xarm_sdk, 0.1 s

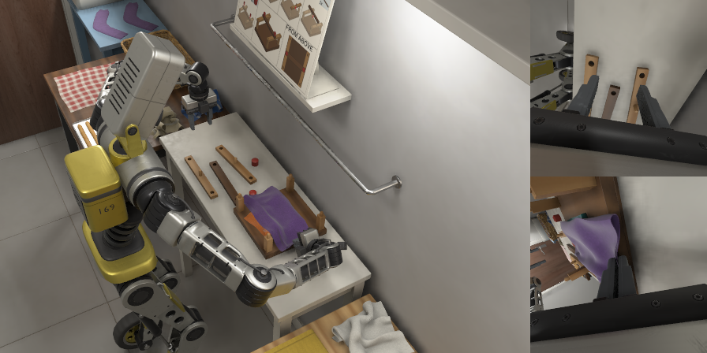R 439 -267 36, 1 79 -61, 0 -61 -79, 3. L 374 285 142, -1 0 -100, 100 -1 -1, 55. Base. Camera -246 -1232 1485, 36 61 -70, 87 -49 1
right.set_servo_cartesian([438.5, -267.4, 35.9, -127.6, 0.0, -0.4])
right.set_gripper_position(20)
left.set_servo_cartesian([374.4, 284.6, 141.7, -179.5, 0.2, 89.5])
left.set_gripper_position(427)
base.move(0.0, 0.0, 0.0)

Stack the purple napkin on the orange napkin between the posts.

right.set_servo_cartesian([438.1, -269.9, 36.8, -128.2, 0.1, -0.4])
right.set_gripper_position(3)
left.set_servo_cartesian([374.7, 284.4, 141.7, -179.5, 0.1, 89.4])
